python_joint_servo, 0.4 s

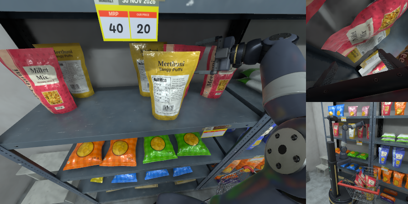R joints 15 13 62 73 84 38, 525 95 1495, 42 87 -26, -41 -7 -91, 105. Torso joints 577. Base. Head 13 38. Camera 25 174 1616, 77 18 -61, 23 -97 0
arm.servo_j([0.263, 0.226, 1.077, 1.266, 1.467, 0.655])
arm.gripper.move(0.105)
torso.move(0.577)
base.move(0.000, 0.000, 0.000)
head.move(0.235, 0.657)

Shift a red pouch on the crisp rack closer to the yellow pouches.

arm.servo_j([0.130, 0.307, 0.896, 1.121, 1.426, 0.911])
head.move(0.232, 0.657)
